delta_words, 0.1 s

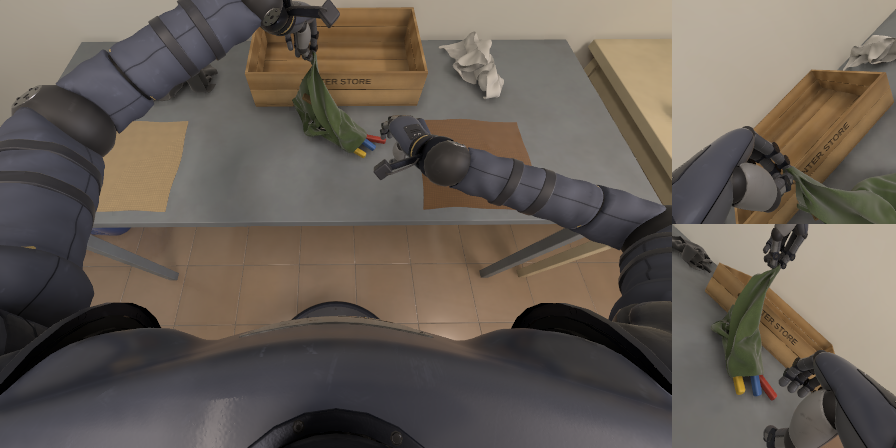R 129 503 425, -8 94 34, -23 -35 91, 50, tips 15 14 124, 21 79 125, 4 79 125, -13 80 122, -28 82 109. L -61 383 579, 5 98 16, -26 17 -95, 0, tips 16 -49 120, 21 -58 126, 4 -50 123, -12 -52 122, -28 -53 110. Base. Head 0 66. Camera 596, 0 91 41, 100 0 0

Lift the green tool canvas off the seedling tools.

R right 0 open 1t500500500i500500500m500500500r500500500l500500500 L right 0t502487494i498514495m500501499r500500500l500500500 B500500500
